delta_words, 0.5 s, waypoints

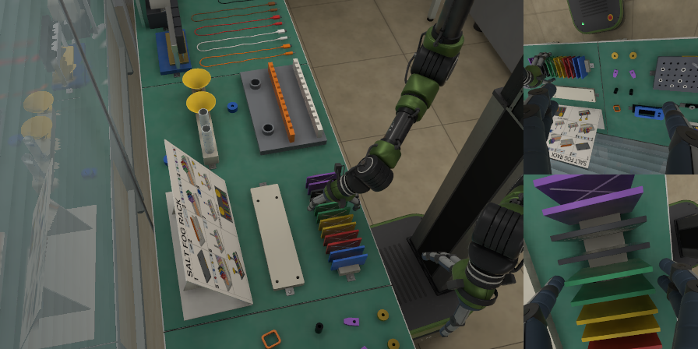R 212 1240 726, -3 98 17, 99 1 10, 118, tips 0 -68 145, 12 67 146, -12 67 147. L 355 928 342, -18 96 22, 5 23 -97, 126, tips 0 75 145, 12 -74 147, -12 -74 147. Base. Camera 1299, 0 83 56, 100 0 0

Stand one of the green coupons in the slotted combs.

R right 0 close 29t500511500i500476502m500502500 L away 1 tipaway 0 B501499500
